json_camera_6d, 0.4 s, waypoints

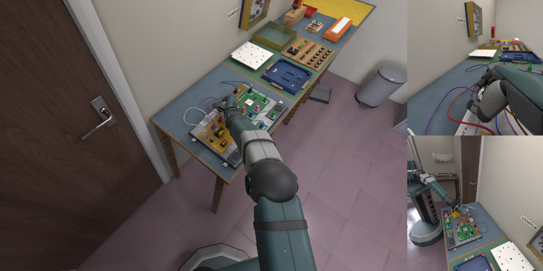R 73 -151 928, -53 -7 84, 63 -70 34, 0, tips 19 39 104, 20 50 105, 6 44 67. Base. Head 77 58. Camera 743, 0 -53 -85
{"arm": {"position": [0.073, -0.151, 0.928], "rotation": [-0.572, -0.707, -0.416, 0.626, -0.704, 0.337], "gripper": 0.000, "thumb": [0.019, 0.039, 0.104], "index": [0.020, 0.050, 0.105], "middle": [0.006, 0.044, 0.067]}, "base": [0.000, 0.000, 0.000], "head": [1.350, 1.019]}

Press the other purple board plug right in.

{"arm": {"position": [0.077, -0.153, 0.919], "rotation": [-0.573, -0.709, -0.410, 0.626, -0.702, 0.339], "gripper": 0.012, "thumb": [0.017, 0.028, 0.108], "index": [0.017, 0.066, 0.108], "middle": [0.006, 0.044, 0.074]}, "base": [0.000, 0.000, 0.000], "head": [1.348, 1.019]}
